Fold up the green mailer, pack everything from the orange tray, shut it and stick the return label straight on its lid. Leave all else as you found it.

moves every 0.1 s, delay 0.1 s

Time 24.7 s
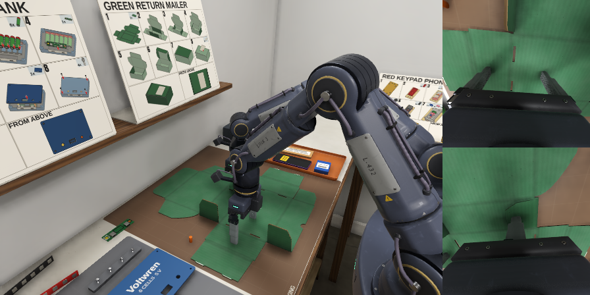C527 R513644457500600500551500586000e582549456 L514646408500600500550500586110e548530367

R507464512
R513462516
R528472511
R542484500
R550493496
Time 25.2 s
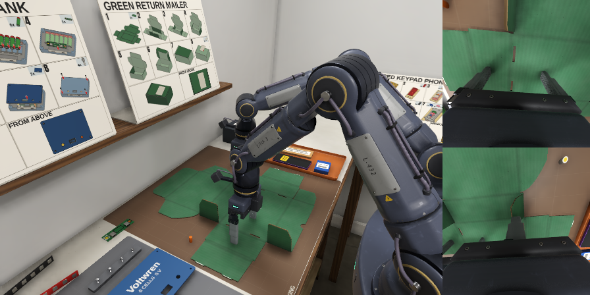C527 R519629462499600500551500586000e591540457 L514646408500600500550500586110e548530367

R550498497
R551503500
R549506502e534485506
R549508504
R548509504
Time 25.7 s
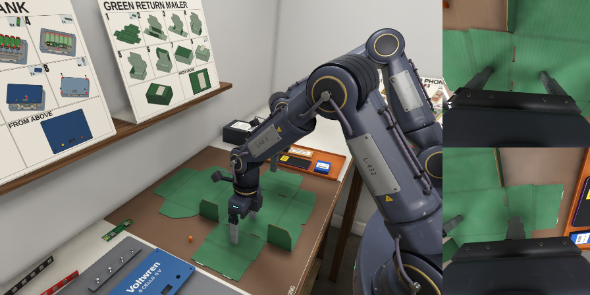C527 R548629461499600500551500586000e615526459 L514646408500600500550500586110e548530367

R547511503
R544513500
R535517495
R527520492
R515514493
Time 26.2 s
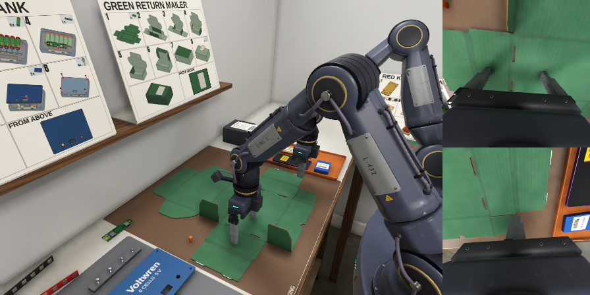C527 R568635462499600500551500586000e625523459 L514646408500600500550500586110e548530367

hold
hold
hold
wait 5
R499500500
hold
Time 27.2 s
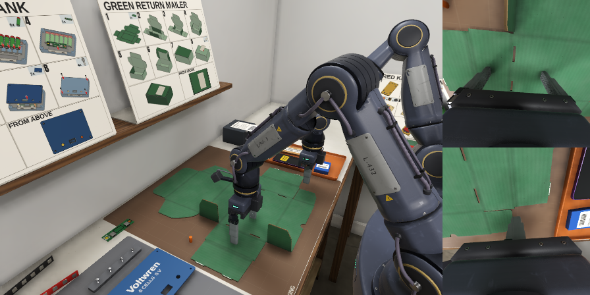C527 R572639460500600500551500586000e625523459 L514646408500600500550500586110e548530367

R500500500
hold
hold
R500509500
R500517501
R501517501
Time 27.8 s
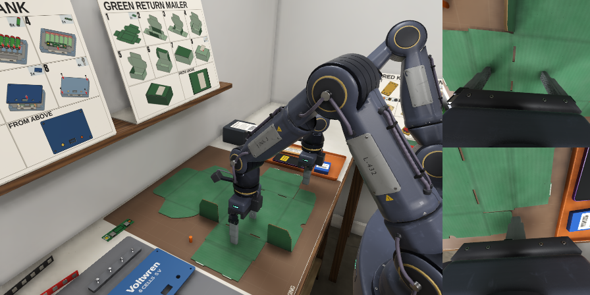C527 R571642460500600500551500586000e624523459 L514646408500600500550500586110e548530367

R501511501
R500507500
R499504499
R498502497
R498500495
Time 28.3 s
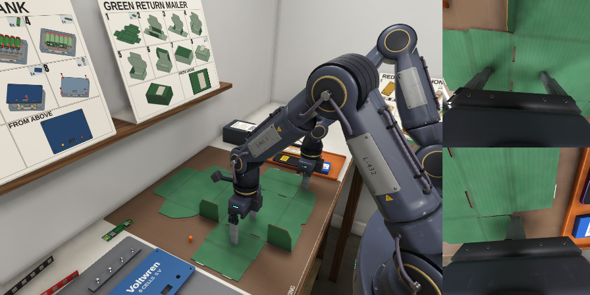C527 R571646460500600500551500586000e619526461 L514646408500600500550500586110e548530367

R498498494
R498494495
R498489495
R497485494
R495480491
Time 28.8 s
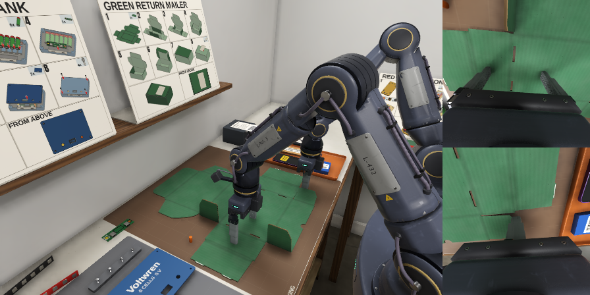C527 R571643459500600501551499586000e621524459 L514646408500600500551500586110e548530367

R493477488
R491477483
R488479479
R485483473
R483489469 L501509500500500500500
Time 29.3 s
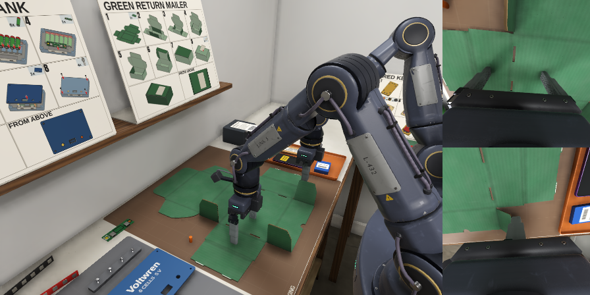C527 R567632453500600501551499586000e625521456 L514646408500600500551500586110e548530367

R482497467
R481502467
R483512470
R485522473
R489529480
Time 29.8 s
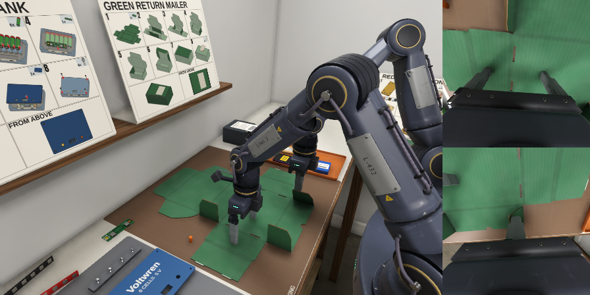C527 R557635436500600500551500586000e612523451 L514646408500600500551500586110e548530367

R494530488
R497523494
R499511498
R501491502
R503476505
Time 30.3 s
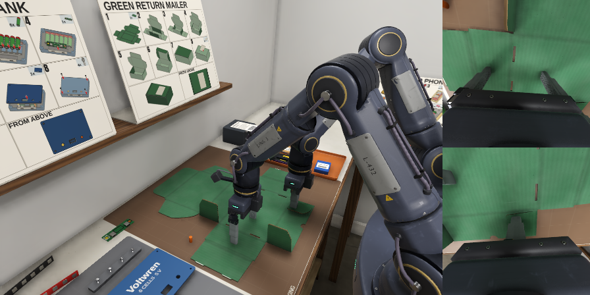C527 R555643433500600500551500586000e605526450 L514646408500600500551500586110e548530367

R507465512
R511462517
R513470514
R512480506500497499540
R509490502500482499540
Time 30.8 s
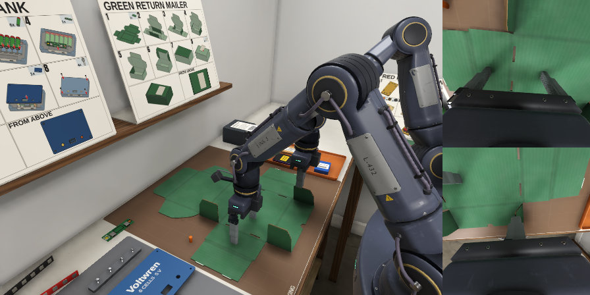C527 R560627439500600500550500587000e621520451 L514646408500600500551500586110e548530367

R506496502500466500540
R504500503500459500540
R503500503500457500540
R504500502500457500540
R504499502500456500540
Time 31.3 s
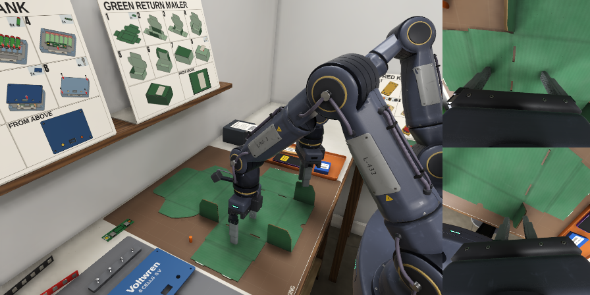C527 R563626440500600500490500599035e624521454 L514646408500600500551500586110e548530367

R504499502501457500538e505505510
R504499502501457500500
R504500502500457500500
R503500502500460500500
R502500501500474500500
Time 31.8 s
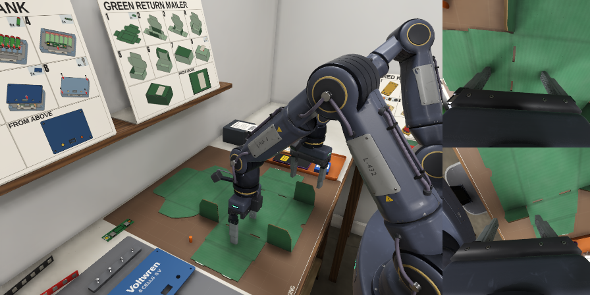C527 R565626441500600500419500558081e627523459 L514646408500600500551500586110e548530367

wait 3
R500500500500500500500
hold
hold
R500512500
R500525499
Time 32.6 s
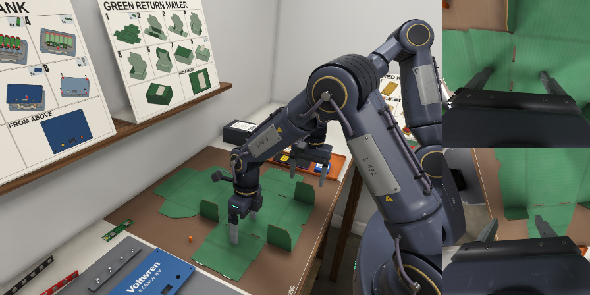C527 R565626441500600500414500550081e626524460 L514646408500600500551500586110e548530367

R500531499
R499528499
R498518501
R496505502
R494494504
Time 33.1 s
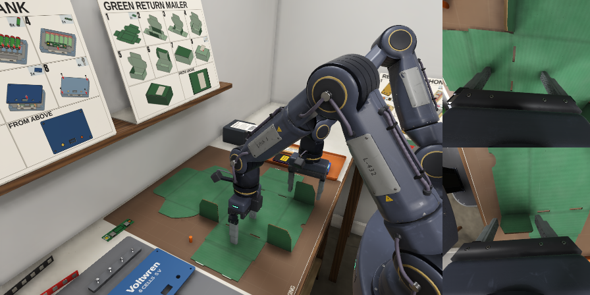C527 R564639441500600500414500550081e618527463 L514646408500600500551500586110e548530367

R493488504
R489483506
R485480508
R480480511
R476482513
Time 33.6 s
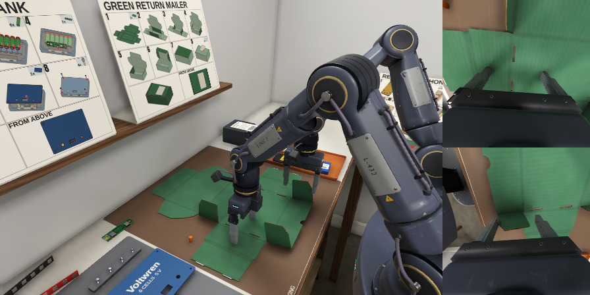C527 R560632444501600499414501550081e620527463 L514646409500600500550500587110e549530367

R473487515
R472493515
R472500515
R473506515
R475512514
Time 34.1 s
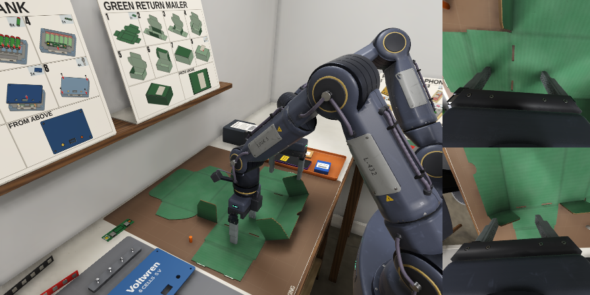C527 R549625450502600499414503550082e615530464 L514646409499600500550500587110e548530367

R480514510
R497511488
R514505465
R524506452
R525507452
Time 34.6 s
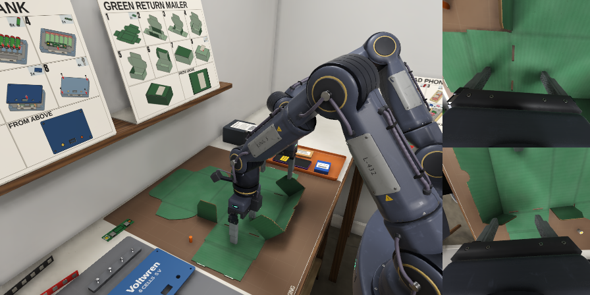C527 R545626445502600499414503550081e611530462 L514646409500600500550500587110e549531367

R525507451
R524509455
R515517471
R505523489
R497525500
